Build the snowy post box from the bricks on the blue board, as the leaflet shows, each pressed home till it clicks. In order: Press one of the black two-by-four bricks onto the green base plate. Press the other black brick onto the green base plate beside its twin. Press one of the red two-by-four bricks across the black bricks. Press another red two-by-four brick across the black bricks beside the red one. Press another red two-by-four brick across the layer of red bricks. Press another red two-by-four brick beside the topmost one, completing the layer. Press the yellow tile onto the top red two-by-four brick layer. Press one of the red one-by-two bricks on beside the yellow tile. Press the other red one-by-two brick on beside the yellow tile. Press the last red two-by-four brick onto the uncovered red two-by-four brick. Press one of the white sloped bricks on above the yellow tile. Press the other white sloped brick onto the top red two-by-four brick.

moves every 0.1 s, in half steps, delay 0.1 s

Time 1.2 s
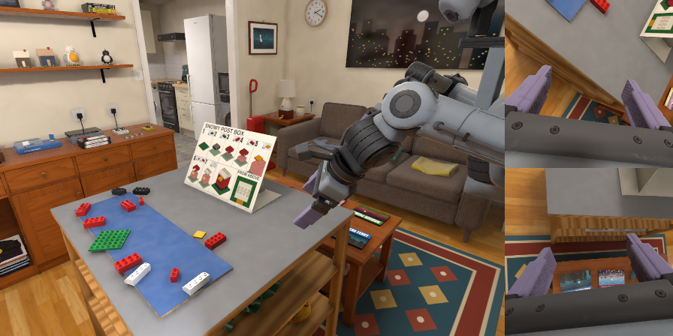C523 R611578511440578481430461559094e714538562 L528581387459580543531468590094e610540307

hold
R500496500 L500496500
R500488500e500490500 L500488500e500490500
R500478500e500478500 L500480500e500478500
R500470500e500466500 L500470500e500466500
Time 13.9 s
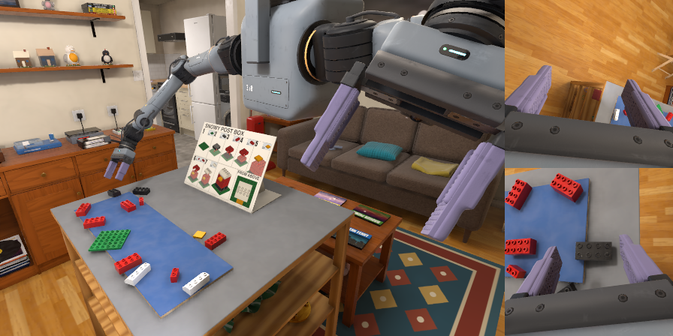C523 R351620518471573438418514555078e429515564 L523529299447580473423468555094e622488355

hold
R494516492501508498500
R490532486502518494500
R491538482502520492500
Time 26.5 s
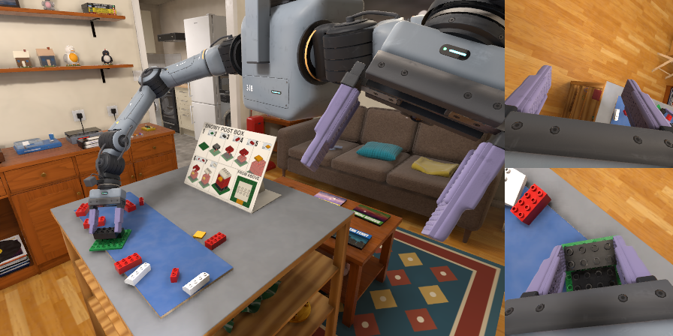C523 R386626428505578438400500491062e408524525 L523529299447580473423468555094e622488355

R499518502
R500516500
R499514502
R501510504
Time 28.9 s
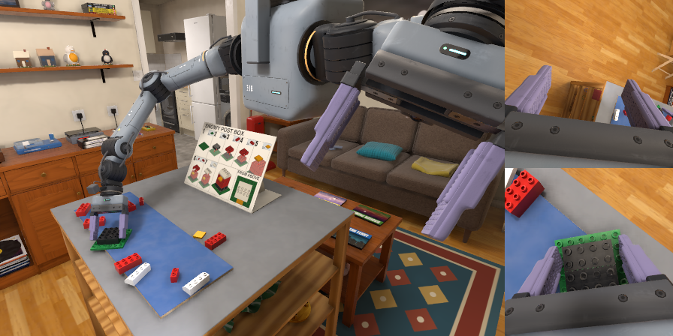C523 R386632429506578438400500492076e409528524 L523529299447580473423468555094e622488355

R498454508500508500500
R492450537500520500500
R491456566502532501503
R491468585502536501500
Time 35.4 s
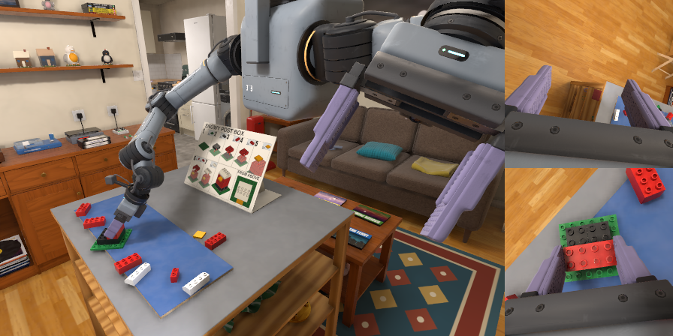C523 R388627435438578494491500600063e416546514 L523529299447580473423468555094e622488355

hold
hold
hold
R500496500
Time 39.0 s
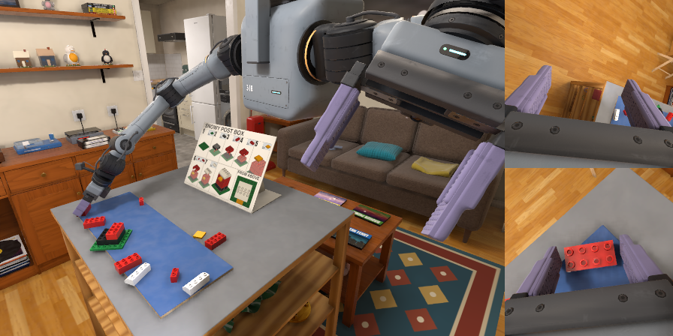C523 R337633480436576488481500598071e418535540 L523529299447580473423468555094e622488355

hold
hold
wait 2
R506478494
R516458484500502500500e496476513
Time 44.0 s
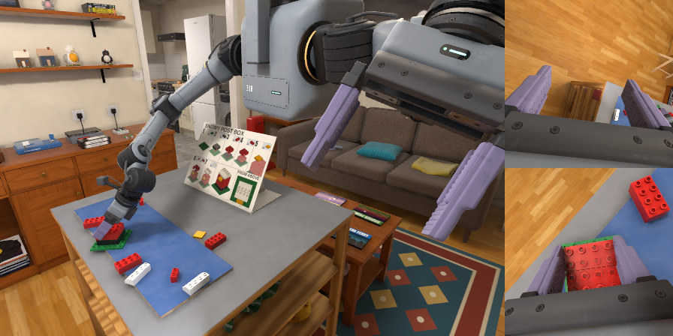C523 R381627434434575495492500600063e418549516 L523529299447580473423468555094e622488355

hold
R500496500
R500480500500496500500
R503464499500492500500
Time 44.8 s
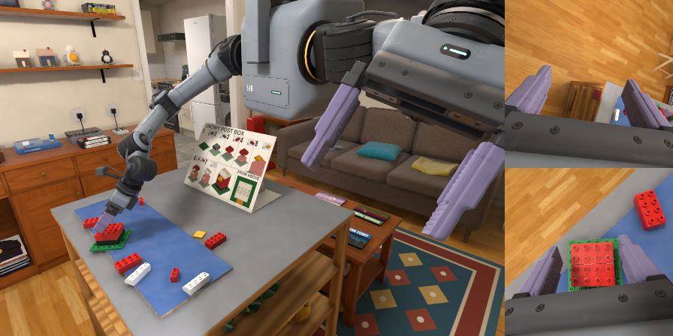C523 R383618433436576485477500597076e416544521 L523529299447580473423468555094e622488355

R546482496501464498500
R546486494501464498500
R548490495501464498500
R549492493501464498500
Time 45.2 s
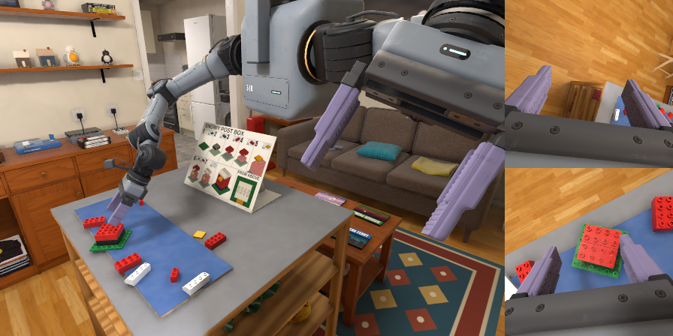C523 R393614432444577469451500587079e414535529 L523529299447580473423468555094e622488355

R550494495501462498500
R552496496500462500500
R552498496500464500500
R552500496501464498500
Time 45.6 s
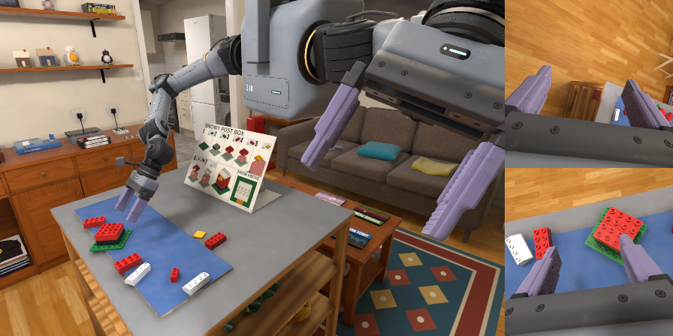C523 R404612431455577455429499570079e414530535 L523529299447580473423468555094e622488355

R549500497501464498500
R551500498501464498500
R552502496501464498500
R554504497501462498500
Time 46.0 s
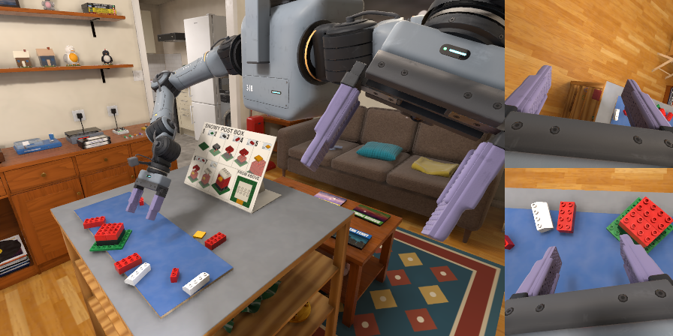C523 R415612431470578445412500548079e415528539 L523529299447580473423468555094e622488355

R551504498500462500500
R551504500500464500500
R552506500503464499500
R553506498503464499500e492492491
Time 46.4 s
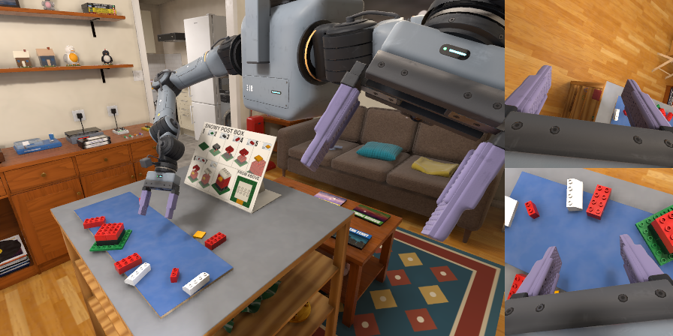C523 R427613430487578439402500521079e416528541 L523529299447580473423468555094e622488355

R553506498500464500500
R552508500500464500500
R552508502503464499500
R551508500503464499500
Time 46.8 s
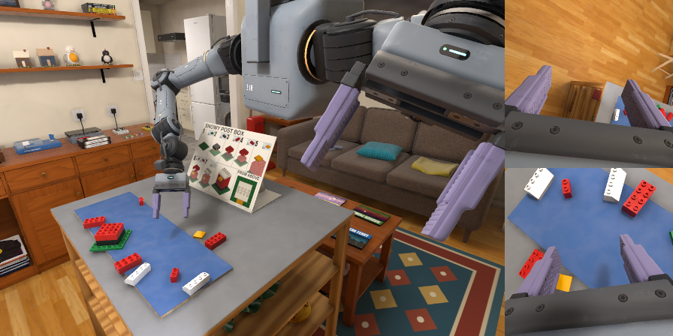C523 R439614430504579439400499493079e415527539 L523529299447580473423468555094e622487355

R550510502502464501500
R552510502502462501500
R552510502503462499500
R550512502502464501500
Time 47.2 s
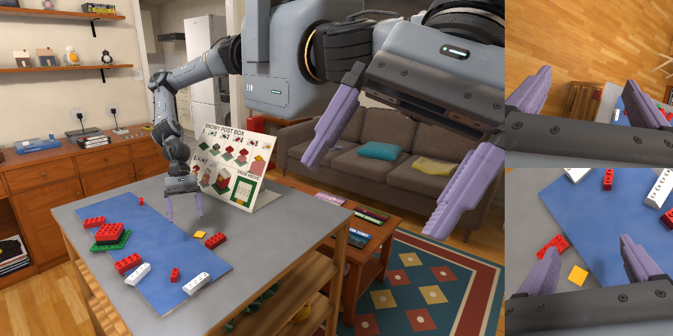C523 R450616431521580444406500465079e413528534 L523529299447580473423468555094e622488355

R549514504500464500500
R549514504500464500500e488504460
R547516505502464501500
R543518504502464501500
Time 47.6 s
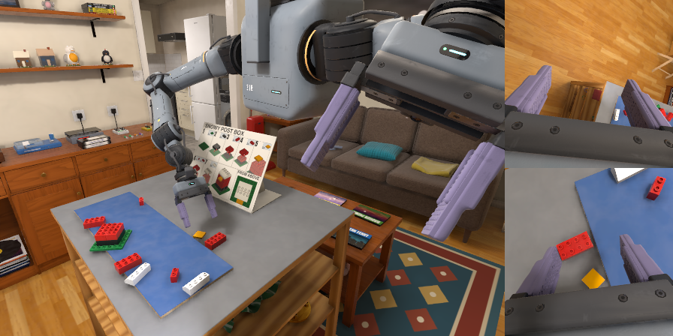C523 R462619431535580452420500440079e411529527 L523529299447580473423468555094e622488355

R533520502502470501500
R522518503502480501500
R510510503500490500500
R502504501500496500500
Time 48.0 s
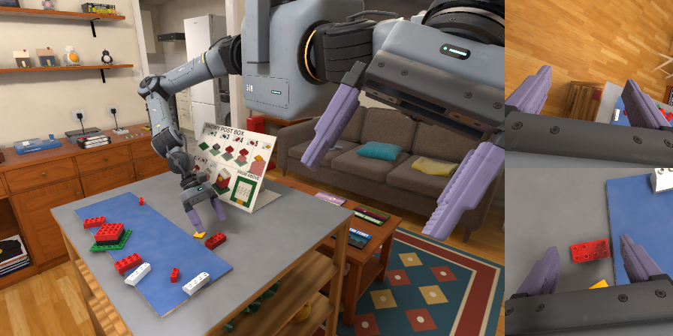C523 R469623432544581462435500424079e409531518 L523529299447580473423468555094e622488355

hold
hold
R506530496
R509556490
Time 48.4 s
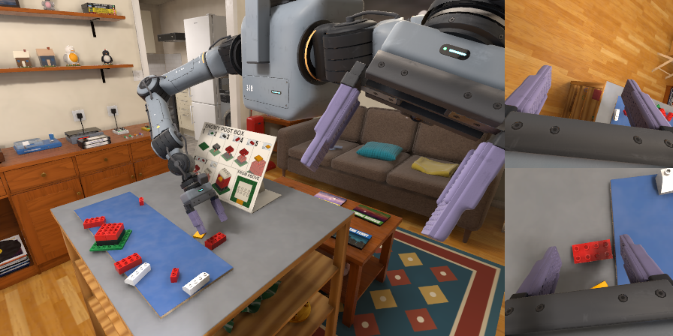C523 R469625432545581463436500423079e410533516 L523529299447580473423468555094e622488355

R509548490
R501530496500500500470
R500516500
R500506500
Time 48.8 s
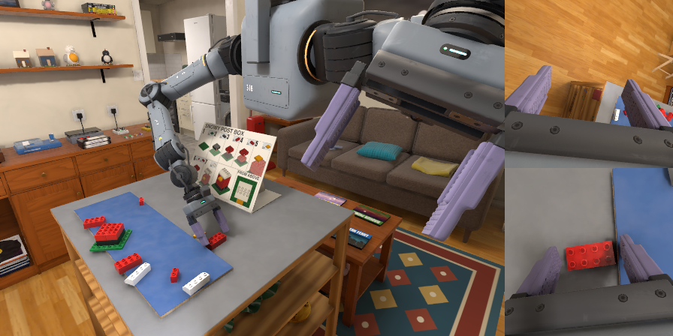C523 R471634430545581463436500423079e411537514 L523529299447580473423468555094e622488355

R499502502
hold
hold
hold
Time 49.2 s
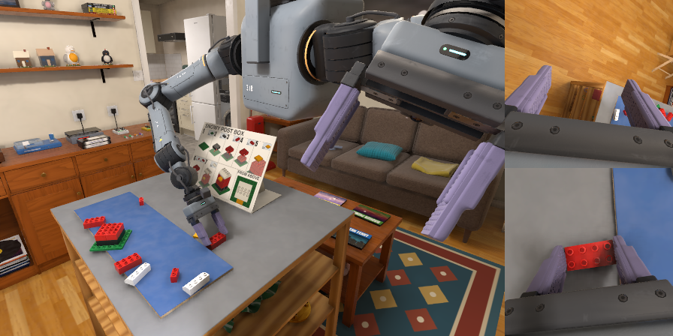C523 R471635431545581463436500423062e411538514 L523529299447580473423468555094e622488355

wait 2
R490476499500506500500
R473454498500512500500
R440446497500520500500
R413450497500528500500
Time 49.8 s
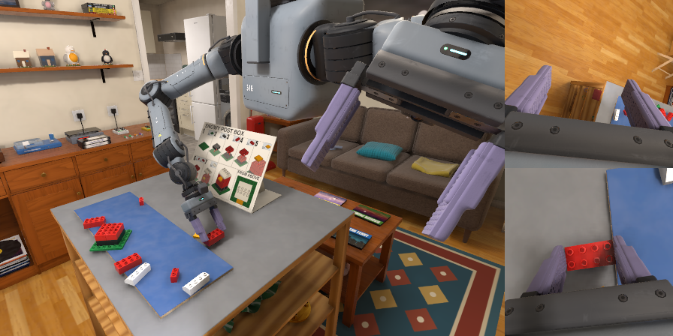C523 R468630430543581461433500426062e410535517 L523529299447580473423468555094e622488355

R396460497500530500500
R392468496500528500500e498462539
R389474497500528500500e498466531
R389480497500530500500e501474528
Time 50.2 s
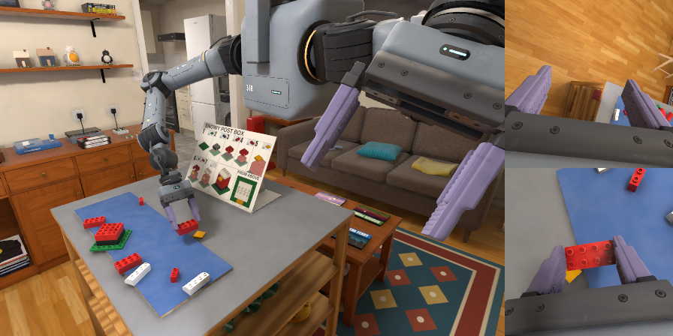C523 R446620430534581452419500442062e409526527 L523529299447580473423468555094e622488355

R389484497500530500500
R387484497500530500500
R387488499500530500500
R386490501499530502500
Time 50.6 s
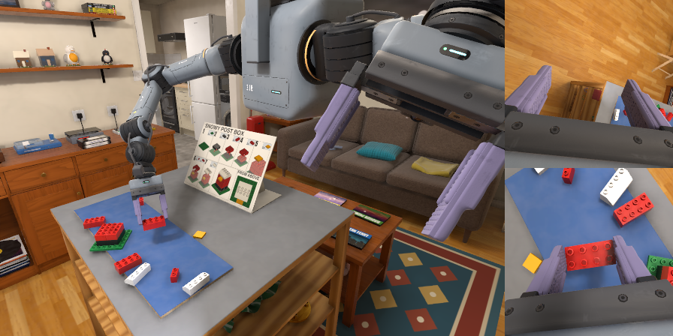C523 R421616429523581446407501462062e410522532 L523529299447580473423468555094e622488355

R387494499499530502500
R389498497500528500500
R410506498500524500500
R435510500499518502500
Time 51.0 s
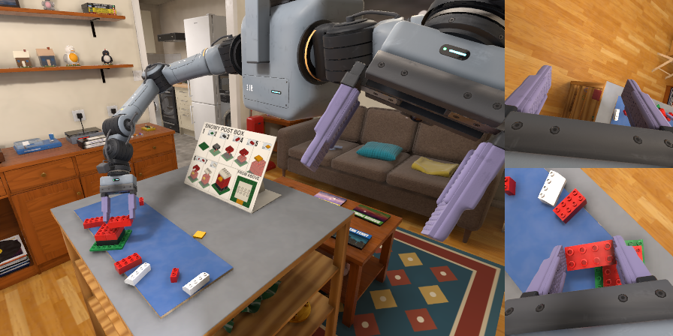C523 R396615429510581442401501484062e410521531 L523529299447580473423468555094e622488355

R466508501499510502500
R489502501500504500500
hold
hold
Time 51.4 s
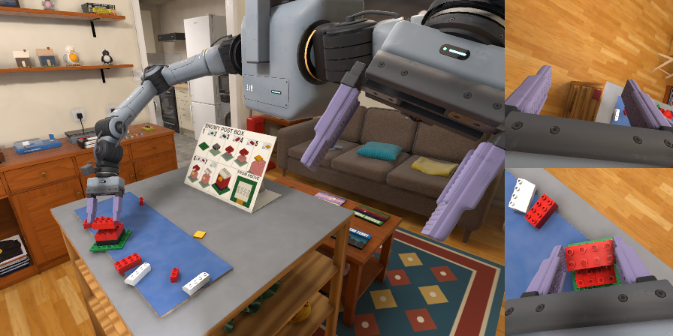C523 R387616429505581441400500493062e409522530 L523529299447580473423468555094e622488355

hold
hold
R501512498
R499524497500498500500
R501522498
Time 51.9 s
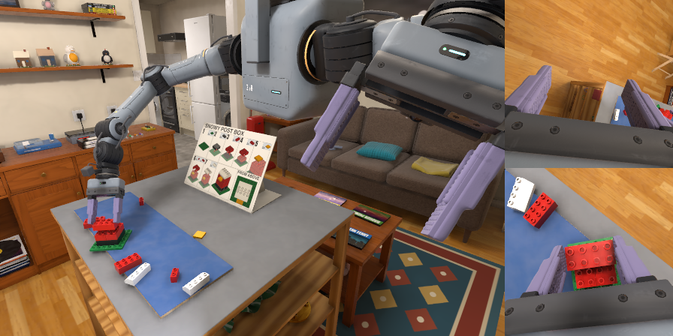C523 R387618428505581441400500492062e409522529 L523529299447580473423468555094e622488355

R500512500
R499506502
hold
hold
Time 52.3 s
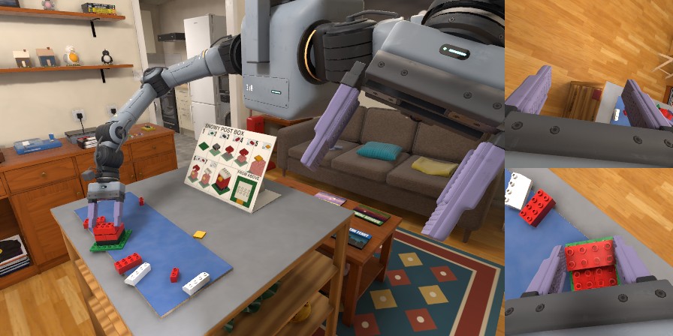C523 R387620428505581441400500492062e409524528 L523529299447580473423468555094e622488355

hold
R503514503502500501500
R504524506504500499500e497504489
R510536509e496504486
R513544513507500498500e500512487
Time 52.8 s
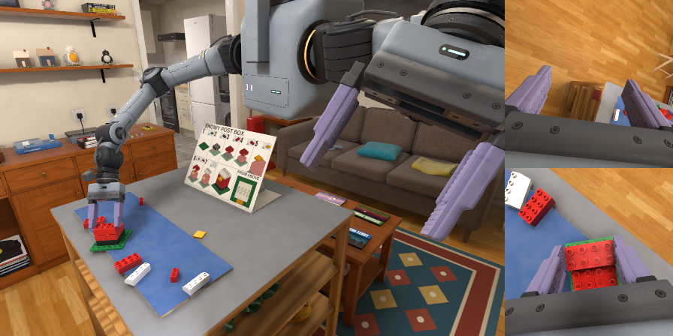C523 R387621428505581441400500492063e409524528 L522529299447580473423468555094e622487355

R513542513
R513540513
hold
hold
R506518506504500499500
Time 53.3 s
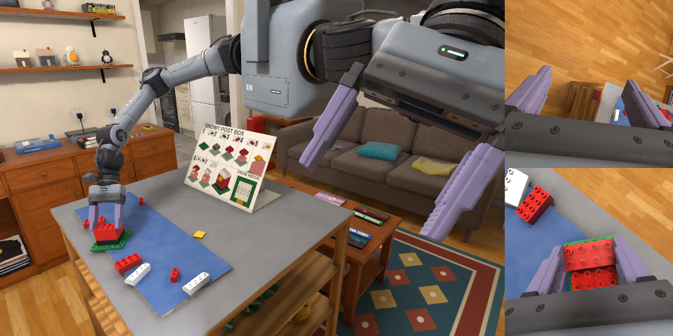C523 R387622429505581442400500492063e409524527 L522529299447580473423468555094e622487355

R502504501500500500513
R500500500
hold
hold
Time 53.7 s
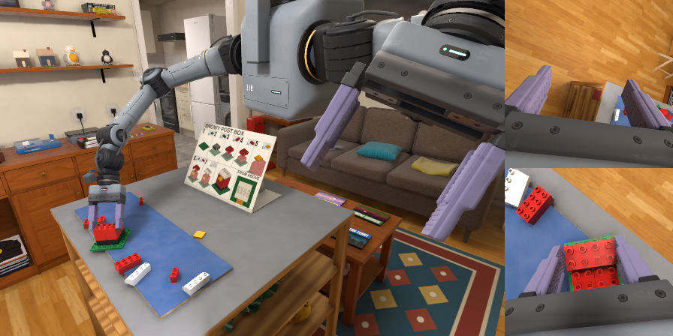C523 R387622429505581441400500492076e409524527 L523529299447580473423468555094e622488355

R501496498
R500474500
R496450505500498500500
R480432521497492501500
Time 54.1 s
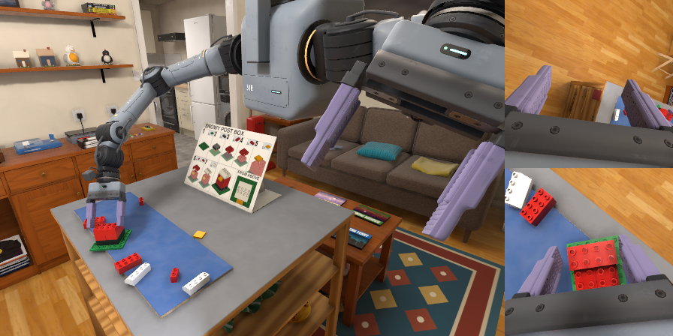C523 R387618429505581442400500492076e409523528 L523529299447580473423468555094e622487355

R464428539496488501503
R447446558496486499500
R437474570496486499500
R435502576496486499500
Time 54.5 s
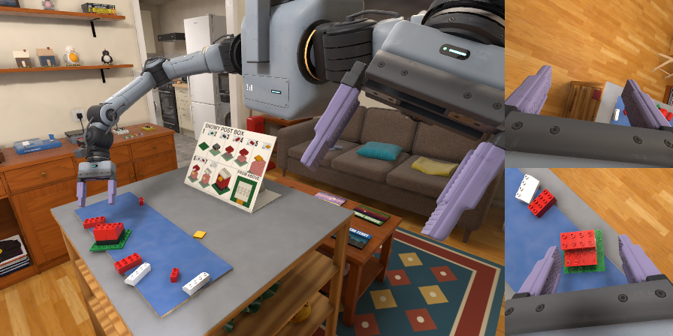C523 R378605439510579440402500483076e410515535 L523529299447580473423468555094e622487355

R436524574496486499500
R440546567496486499500
R452562556496488499500
R469564536498490499500
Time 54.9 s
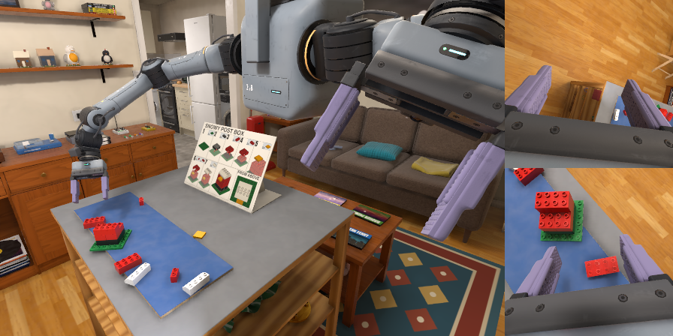C523 R363614456518577439404500471079e409518530 L523529299447580473423468555094e622487355

R486556518500492500500
R494534504500496500500
hold
hold
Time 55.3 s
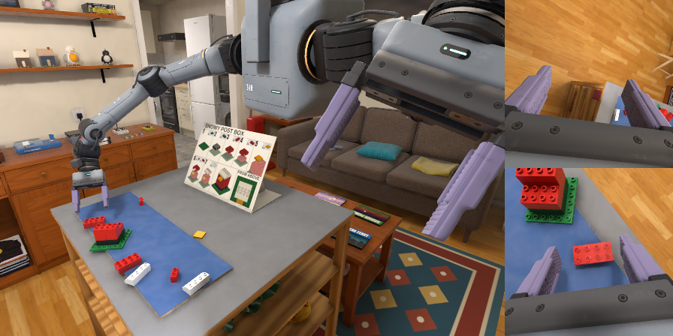C523 R361622458521577439405500467079e408523524 L523529299447580473423468555094e622487355

hold
R502530492500502500500
R503558484500504500500
R506554487500504500500
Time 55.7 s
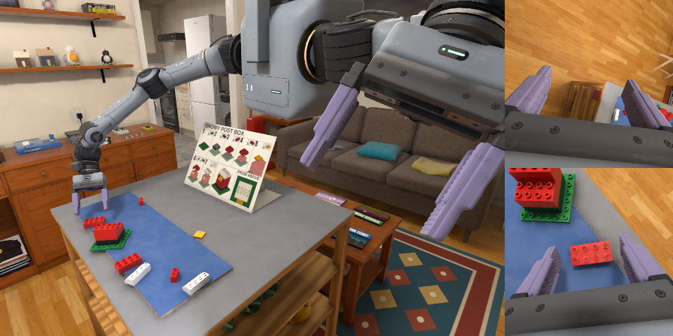C523 R361626457520577439405500468079e408524523 L523529299447580473423468555094e622487355

R501532496499502502470
R497516501
hold
hold
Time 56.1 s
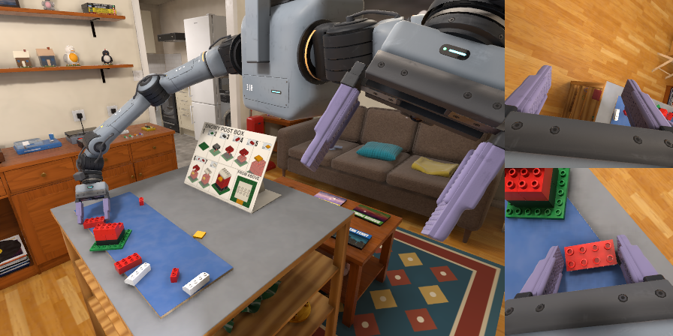C523 R362633456519577439405500470065e409530519 L523529299447580473423468555094e622487355

hold
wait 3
R501478498500502500500
R506456494500506500500
R520440483500510500500
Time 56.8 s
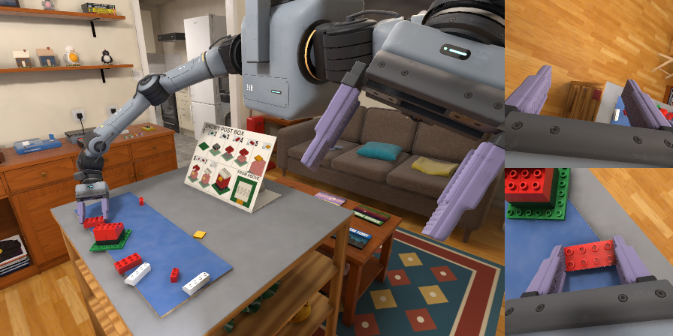C523 R362631455519577438405499470062e409529520 L523529299447580473423468555094e622487355

R539436471501512498500
R554442459501514498500
R560452452498514499500
R567466448498514499500
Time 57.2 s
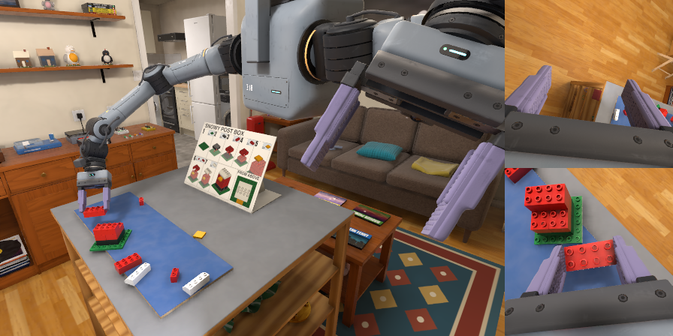C523 R369618449513577438402500479062e411521534 L523529299447580473423468555094e622487355

R567478448500514500500
R556494457500510500500
R539506471498508499500e500504500
R520508483
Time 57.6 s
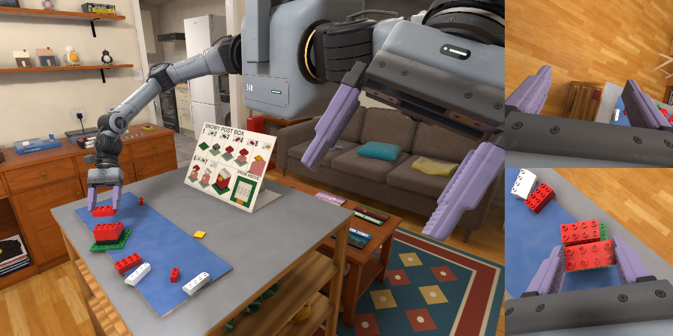C523 R383613439507577437401500489062e413521539 L523529299447580473423468555094e622487355

R506502496
hold
hold
R500516500
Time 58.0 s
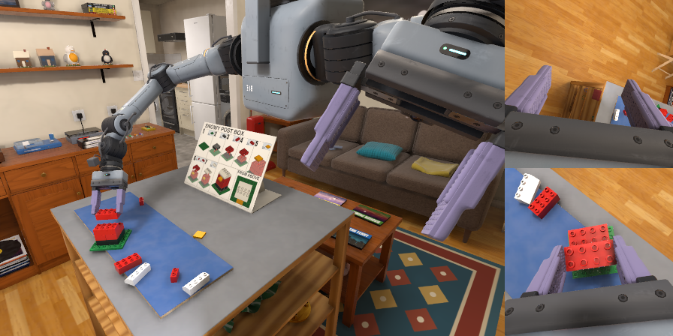C523 R386614437506576436400500491062e413521539 L523529299447580473423468555094e622488355

R500530500
R501530498
R501522498
R501514498
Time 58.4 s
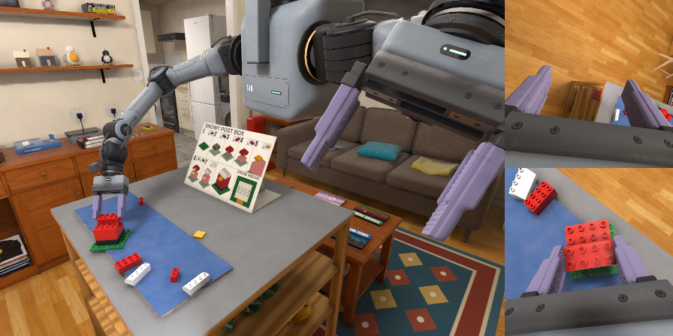C523 R386619437506576436400500491062e412523537 L523529299447580473423468555094e622488355

R500510500
hold
R500502500
hold
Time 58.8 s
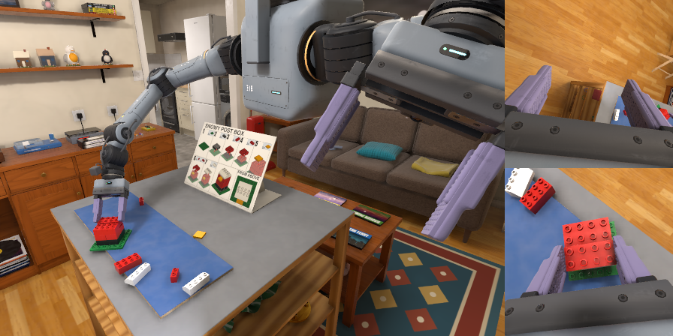C523 R386621437506576436400500491062e412525536 L523529299447580473423468555094e622488355

hold
R503512503503500499500
R504524506504500499500
R508536509506500500500
R513544513507500498500
R513542513
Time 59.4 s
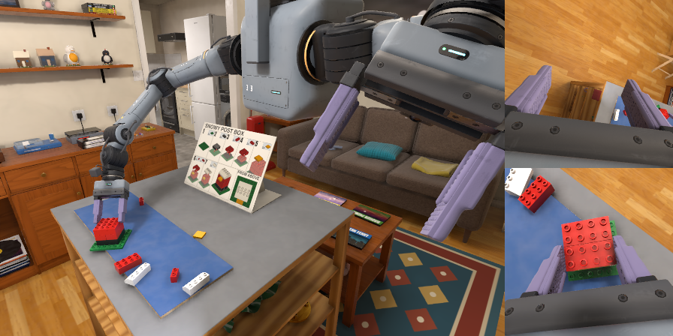C523 R386622437506577436400500491063e412525536 L522529299447580473423468555094e622488355

hold
hold
R506520506504500499500
R501504503502500501513
